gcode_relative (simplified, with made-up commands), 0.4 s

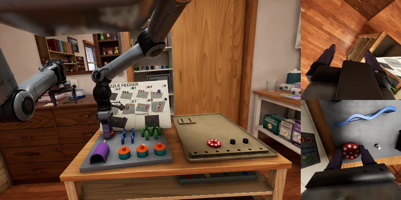R 408 79 43, 0 0 -100, -100 2 0, 55. L 543 326 193, 28 8 -96, 30 -95 1, 94. Base. Camera -300 -103 361, 97 -6 -23, -8 -99 -8

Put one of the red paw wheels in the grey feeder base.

T1 G91 G1 X0.1 Y-0.3 Z-7.2 A0.0 B0.0 C0.0 S44.9
